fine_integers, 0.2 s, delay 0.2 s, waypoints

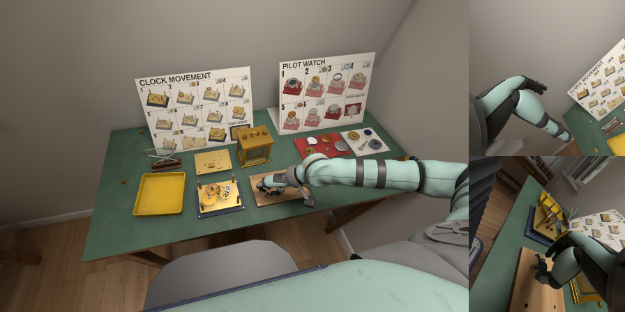R 319 -187 53, 3 6 -100, 44 89 7, 7, tips 15 26 90, 15 53 92, 5 37 62. L 536 193 565, 0 0 -100, -100 0 0, 81, tips 13 10 103, 18 -89 104, 3 -90 105. Base. Head -12 53. Camera 74 -16 652, 57 -12 -81, -21 -98 0
31918,-18702,5323,7142,30449,1048,654,1474,2577,9034,1469,5296,9184,512,3685,6213,53568,19296,56517,22221,-22203,-3,8060,1270,1030,10332,1784,-8902,10426,343,-8952,10525,0,0,0,-2079,9313

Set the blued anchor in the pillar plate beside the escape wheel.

31946,-18633,4578,7275,30389,1061,610,1468,2571,9070,1515,5254,9129,505,3632,6236,53560,19280,56517,22220,-22194,-2,8060,1270,1030,10332,1784,-8902,10426,343,-8952,10525,-23,-9,-1,-2078,9307
